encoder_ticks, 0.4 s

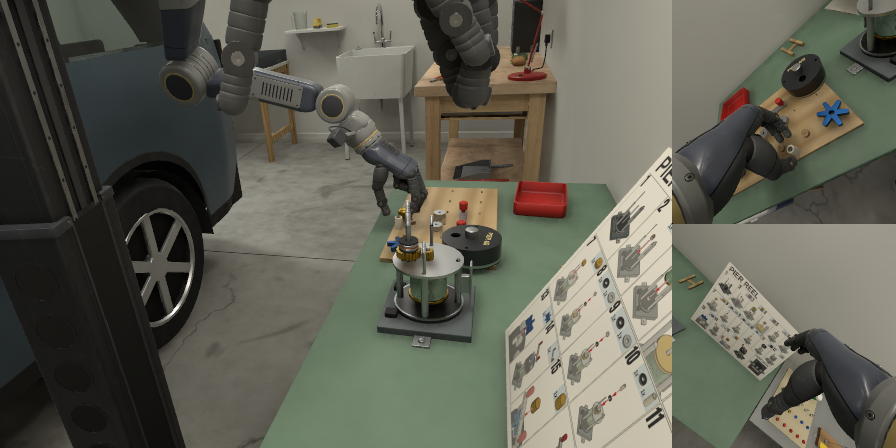R joints 92 49 -53 120 60 -100 1, 369 -392 1248, 0 0 -100, 100 0 0, 96, tips 15 -12 123, 21 106 124, 4 106 125, -13 107 122, -28 104 102. L joints -65 -26 54 89 25 -37 -6, 407 245 902, 0 0 -100, -98 21 0, 30, tips 14 -24 124, 24 -68 125, 6 -69 125, -10 -42 59, -22 -40 54. Torso joints 818. Base. Camera 389 -649 1288, -11 90 -42, 99 8 -8
3100,2605,1446,3418,2735,915,2055,96,15,-12,123,21,106,124,4,106,125,-13,107,122,-28,104,102,1304,1754,2663,3060,2335,1627,1979,30,14,-24,124,24,-68,125,6,-69,125,-10,-42,59,-22,-40,54,818,0,0,2048

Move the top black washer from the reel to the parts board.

3100,2605,1446,3417,2735,915,2055,96,15,-12,123,21,106,124,4,106,125,-13,107,122,-28,104,102,1410,1770,2536,3274,2153,1449,2181,35,15,-22,124,24,-71,125,6,-72,125,-10,-41,63,-21,-39,58,817,0,0,2048
